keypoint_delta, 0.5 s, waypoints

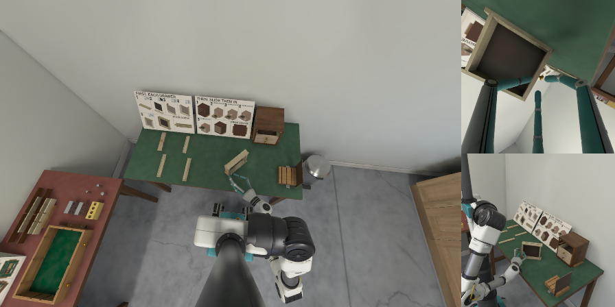R 6 1088 306, -64 17 75, -76 0 -65, 34, tips 0 -23 199, 20 12 200, -20 11 199. Base. Camera 1180, 0 92 40, 100 0 0

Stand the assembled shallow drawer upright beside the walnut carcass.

R467512540498500498504501503t500501500i499499500m501500500
